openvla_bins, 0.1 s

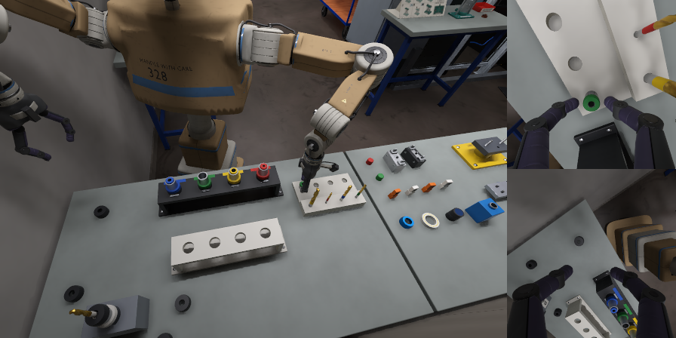R -509 -59 585, -2 59 81, 39 -74 55, 52, tips 0 -35 146, 0 34 146. L 183 54 829, -2 59 81, -19 79 -58, 35, tips 0 26 146, 0 -25 146. Base. Camera 738, 2 -59 -81

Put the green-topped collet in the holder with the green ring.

128 128 128 128 128 128 106 128 128 128 128 128 128 128 128 128 128 128 128 71 128 128 128 128 128 128 128 128 128
